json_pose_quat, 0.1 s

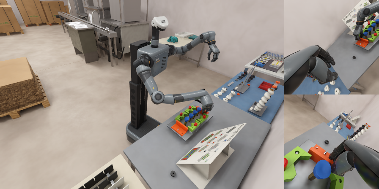R 600 10 102, -3 6 -100, 20 98 5, 6, tips 17 35 123, 24 58 125, 6 58 124, -14 43 56. L 448 379 410, 0 0 -100, -91 42 0, 22, tips 17 -27 124, 25 -66 125, 6 -66 124, -13 -40 67. Base. Camera 680 -970 898, -49 63 -61, 78 63 2
{"right": {"position": [0.600, 0.010, 0.102], "rotation": [0.019, -0.098, -0.995, -0.029], "gripper": 0.006, "thumb": [0.017, 0.035, 0.123], "index": [0.024, 0.058, 0.125], "middle": [0.006, 0.058, 0.124], "ring": [-0.014, 0.043, 0.056]}, "left": {"position": [0.448, 0.379, 0.410], "rotation": [0.001, -0.538, 0.843, -0.002], "gripper": 0.022, "thumb": [0.017, -0.027, 0.124], "index": [0.025, -0.066, 0.125], "middle": [0.006, -0.066, 0.124], "ring": [-0.013, -0.040, 0.067]}, "base": [0.000, 0.000, 0.000]}

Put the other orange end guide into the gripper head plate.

{"right": {"position": [0.599, 0.010, 0.099], "gripper": 0.000, "thumb": [0.020, 0.051, 0.118], "index": [0.023, 0.048, 0.122], "middle": [0.006, 0.051, 0.121], "ring": [-0.013, 0.043, 0.056]}}
